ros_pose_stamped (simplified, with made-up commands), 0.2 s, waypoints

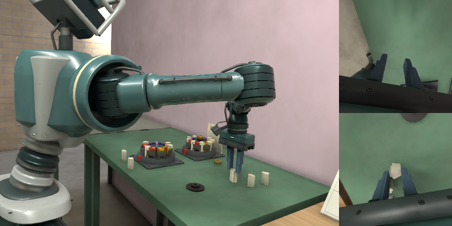R 484 -280 890, 1 -1 -100, 5 100 -1, 24. L 417 367 952, 0 0 -100, 84 -54 0, 35. Base. Camera -286 -784 1206, 67 73 -16, 74 -67 5
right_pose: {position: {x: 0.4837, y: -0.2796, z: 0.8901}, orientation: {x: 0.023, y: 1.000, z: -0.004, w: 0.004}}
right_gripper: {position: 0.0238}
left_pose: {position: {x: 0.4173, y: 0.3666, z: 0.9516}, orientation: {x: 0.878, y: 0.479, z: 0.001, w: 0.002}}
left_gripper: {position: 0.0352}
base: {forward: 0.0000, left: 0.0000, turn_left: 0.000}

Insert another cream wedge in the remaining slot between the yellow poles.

right_pose: {position: {x: 0.4806, y: -0.2529, z: 0.9229}, orientation: {x: 0.023, y: 1.000, z: -0.005, w: 0.004}}
right_gripper: {position: 0.0000}
left_pose: {position: {x: 0.4173, y: 0.3667, z: 0.9515}, orientation: {x: 0.878, y: 0.479, z: 0.001, w: 0.002}}
base: {forward: -0.0002, left: -0.0002, turn_left: 0.000}
